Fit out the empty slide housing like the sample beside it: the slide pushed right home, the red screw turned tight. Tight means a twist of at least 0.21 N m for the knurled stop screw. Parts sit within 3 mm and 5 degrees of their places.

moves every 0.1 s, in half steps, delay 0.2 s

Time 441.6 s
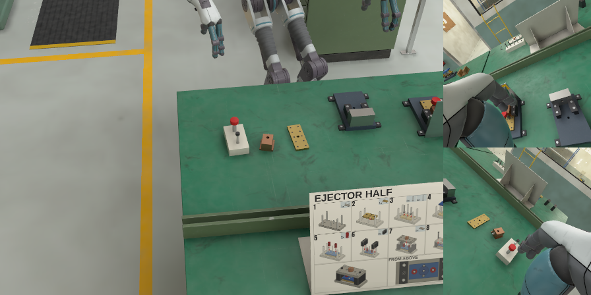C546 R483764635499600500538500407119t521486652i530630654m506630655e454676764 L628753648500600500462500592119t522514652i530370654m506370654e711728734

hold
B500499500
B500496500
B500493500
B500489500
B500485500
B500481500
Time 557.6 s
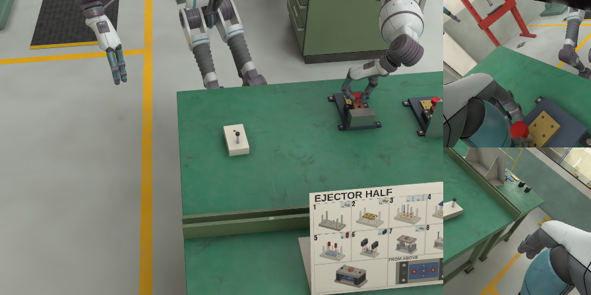C546 R404764602499600500538500407119t521486652i530630654m506630655e375677732 L614810611499600500597501477018t523459652i534418654m508425653e647754710

L499500502501564498500e455496450
L500500504501564498500t494474490i497520494m500506497
L501498507502560496500
L504498506502540496500t491474490m501502499e477488483
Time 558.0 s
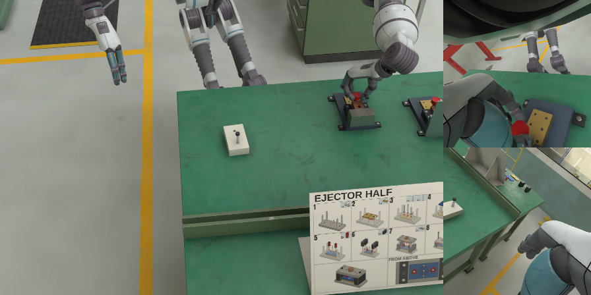C546 R403765602499600500538500407119t521486652i530630654m506630655e375677732 L614810610499600500580501440016t530458652i535416655m508428652e638754699

hold
hold
Lt495475490i497522493m501499500
Lt496481493i498517495
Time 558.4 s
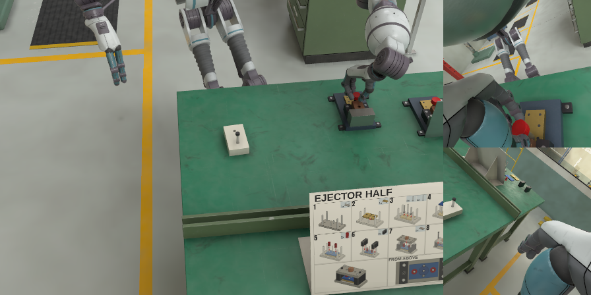C546 R403765602499600500538500407119t521486652i530630654m506630655e375677732 L613810610500600500560500420014t525458652i534415655m508432651e633753694

Lt499494498i499506499m500499500
Lt501500500i501500500
Lt503501500i500499500
Lt503501500m500498500
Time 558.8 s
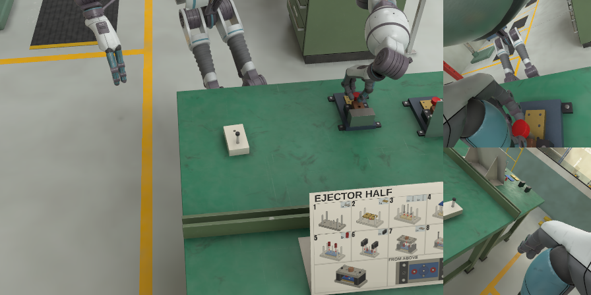C546 R403765602499600500538500407119t521486652i530630654m506630655e375677732 L613810610500600500560500420015t521458652i534415655m508432651e633753694

L507498508t502501500i499499500m500497500
Lt502502500i500497500m501495501
Lt500508500i500494499m501486502
Lt499512501i500494499m502480503
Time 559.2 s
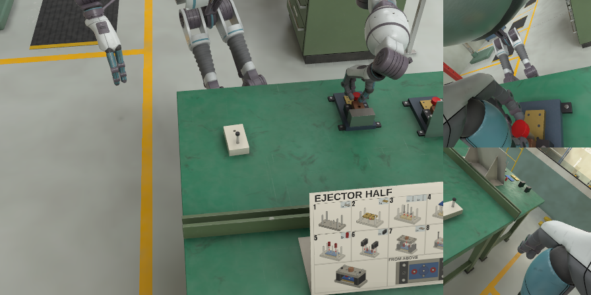C546 R403765602499600500538500407119t521486652i530630654m506630655e375677732 L613810610500600500559500420018t524461652i534413655m507432651e633753694

Lt498509501i500498500m502478503
Lt498505501i500501500m502485502
Li500503500m500497501
Li500503500m500504500
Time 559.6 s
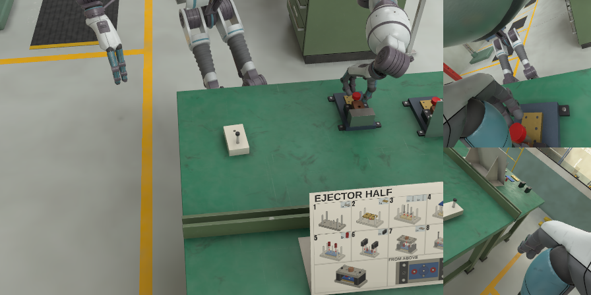C546 R404764602499600499538500408119t521486652i530630654m506630655e375677732 L615810611500600500560500420043t523471653i534408655m509409654e634753695

Lm499506500
Li500502500
hold
hold
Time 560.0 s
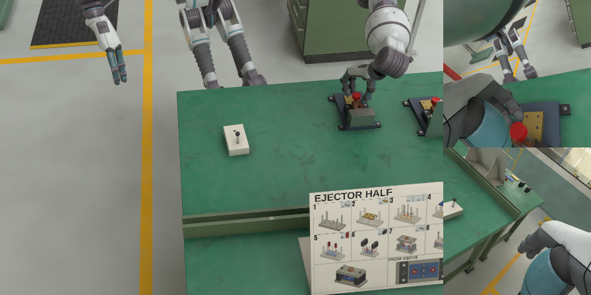C546 R404764602499600500538500407119t521486652i530630654m506630655e375677732 L614810611500600500559500420041t522472653i534411655m509411655e633753695

L500492500
L500480500t499498500i500503500m500502500
L496464498t499495500i500506500m500505500
L488454497500496500500t500495500m500505500e493472501
L465442486500490500500t500499500i500501500m500501500e481462493
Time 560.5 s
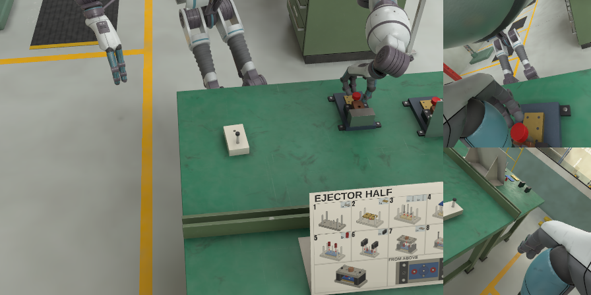C546 R404764602499600500538500407119t521486652i530630654m506630655e375677732 L614808611500600500559500420039t522472653i534413655m509412655e633752695

L443436476500482500500t500496499i499503499m500502499e473466483
L421444466500476500500t500499500i500501500m500502500e466476478
L408462462500474500500t500499500i500502500m500501500e462484472
L400474458499472502500t500496499i500502499m500502499e462488472
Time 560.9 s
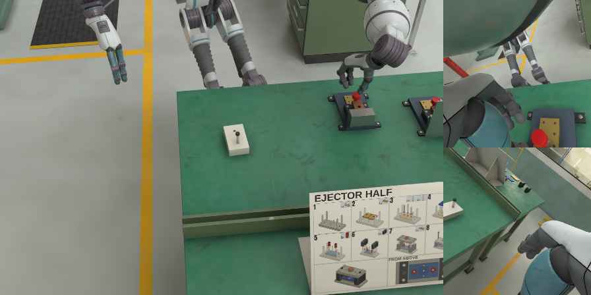C546 R404764602499600499538500407119t521486652i530630654m506630655e375677732 L607796608500600500565500424031t521468653i534417655m509416654e630745693

L400484458499470502500t500499500i499500500m500501500e463492474
L398492458499470502500i500499500e463498474
L397496455499470502500e461500475
L399506456499468502500e463502474
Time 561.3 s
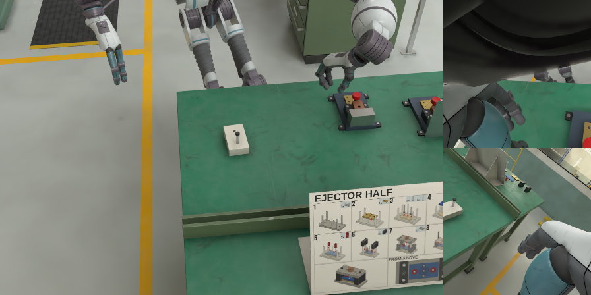C546 R404764602499600500538500407119t521486652i530630654m506630655e375677732 L587790600501600501579500439025t521465653i533420654m509419654e621742687

L398504458497468501500e465500475
L398510458497470501500e463502476
L398512458497470501500
L398516458499470502500e463524476
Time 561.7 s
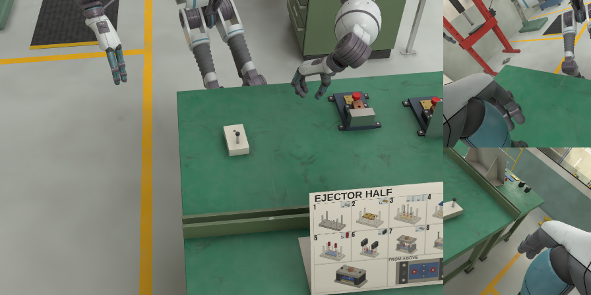C546 R404764602499600500538500407119t521486652i530630654m506630655e375677732 L565790590501600501591500459027t521466653i534418654m509419654e612742681

L398518458499470502500e461528475
L399522456497470501500e456518475
L399518456497470501500e452504480
L400526458497470501500e452508480
